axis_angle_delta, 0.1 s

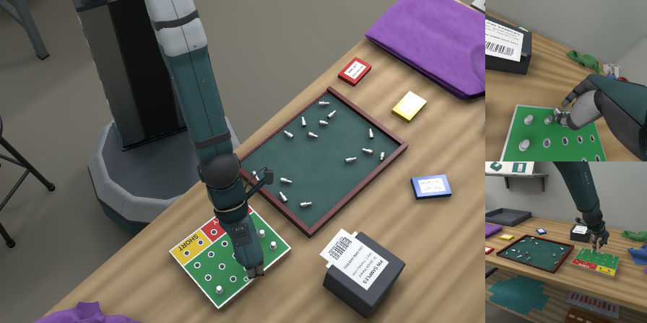R 760 35 53, 3 16 -99, 98 -19 0, 9, tips 15 29 124, 15 64 125, 6 43 74. Camera 1164 -145 1133, -50 19 -84, 38 93 -1

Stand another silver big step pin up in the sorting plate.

position: 0.0 0.0 0.0; gripper: 1.0; thumb: 0.0 0.1 0.0; index: 0.0 0.0 0.0; middle: -0.1 0.0 0.0
